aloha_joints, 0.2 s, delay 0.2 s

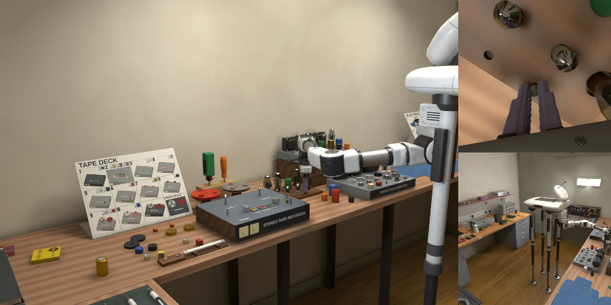R joints -60 83 88 95 -83 -93 -84, 765 117 36, 0 0 -100, 76 -65 0, 10. Torso joints 608. Base. Camera -560 1444 610, 81 -55 -21, -57 -82 -3
[-1.048, 1.447, 1.528, 1.659, -1.450, -1.625, -1.472, 0.09, 0.608, 0.000, 0.000, 0.000]

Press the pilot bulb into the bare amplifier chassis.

[-1.051, 1.480, 1.544, 1.664, -1.483, -1.605, -0.531, 0.00, 0.609, 0.000, 0.000, 0.000]
